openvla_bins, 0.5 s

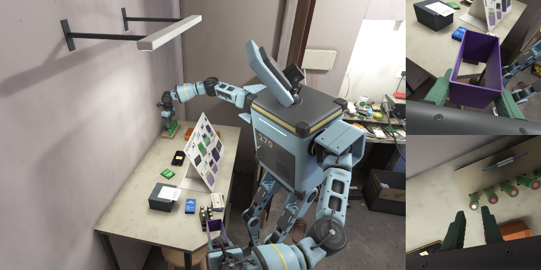R -237 -72 1689, 0 84 54, 37 -50 78, 26. L 58 406 895, -16 -5 99, 98 -10 16, 59. Base. Camera 973, -1 -84 -55

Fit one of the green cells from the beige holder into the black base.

128 149 143 129 127 128 60 128 128 128 128 128 128 116 128 128 128
